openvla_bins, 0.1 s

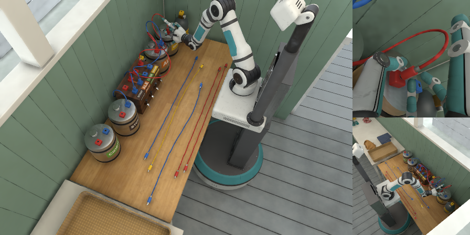R -55 -605 1722, -71 -53 47, 70 -62 35, 37, tips 0 -26 146, 98 -32 141, 15 22 146, -15 22 146, -113 -38 128. Base. Camera 1395, 0 -51 -86

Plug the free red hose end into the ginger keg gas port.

128 127 126 116 140 127 58 128 128 128 128 128 128 128 128 128 128 128 128 128 128 128 128 128 128
